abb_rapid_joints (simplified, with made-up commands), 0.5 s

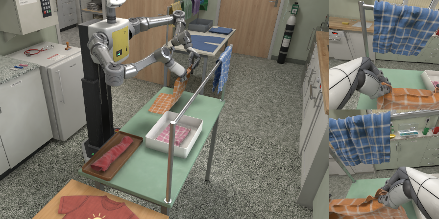R joints 63 58 -61 126 50 -67 116, 633 -78 1082, 0 61 -79, 94 -27 -21, 0, tips 17 43 135, 26 55 136, 5 52 136, -12 51 132. L joints 80 68 -86 127 50 -50 126, 632 106 1082, 0 -61 -79, -94 -27 21, 0, tips 17 -44 135, 26 -54 136, 6 -52 136, -11 -51 132. Torso joints 765. Base. Camera 1168 -1698 1847, -32 80 -51, 92 40 4
T_ROB_R: MoveAbsJ [62.7,57.6,-60.9,125.7,49.8,-67.0,116.2], v10, fine, tool0;
T_ROB_R: g_MoveTo 0.0;
T_ROB_R: Set_thumb [17.3,43.3,134.6];
T_ROB_R: Set_index [25.6,55.0,136.0];
T_ROB_R: Set_middle [5.1,52.1,135.7];
T_ROB_R: Set_ring [-11.6,51.5,131.6];
T_ROB_L: MoveAbsJ [80.2,67.7,-85.7,126.7,49.5,-49.7,125.8], v10, fine, tool0;
T_ROB_L: g_MoveTo 0.0;
T_ROB_L: Set_thumb [17.4,-43.8,134.6];
T_ROB_L: Set_index [26.3,-53.9,135.7];
T_ROB_L: Set_middle [6.3,-51.5,135.7];
T_ROB_L: Set_ring [-11.5,-51.1,131.7];
Set_torso [764.7];
Set_base [0.0,0.0,0.0];

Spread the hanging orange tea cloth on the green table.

T_ROB_R: MoveAbsJ [60.8,55.5,-62.2,123.8,45.9,-68.1,118.5], v50, fine, tool0;
T_ROB_R: g_MoveTo 0.1;
T_ROB_R: Set_thumb [20.2,72.0,121.8];
T_ROB_R: Set_index [20.6,36.8,127.9];
T_ROB_R: Set_middle [5.7,42.0,130.4];
T_ROB_R: Set_ring [-11.6,51.8,131.5];
T_ROB_L: MoveAbsJ [77.5,65.2,-85.8,124.8,45.8,-51.7,129.2], v50, fine, tool0;
T_ROB_L: Set_thumb [20.4,-72.9,121.7];
T_ROB_L: Set_index [20.5,-36.4,127.8];
T_ROB_L: Set_middle [5.5,-42.2,130.3];
T_ROB_L: Set_ring [-11.5,-51.8,131.6];
Set_base [0.1,0.0,0.0];
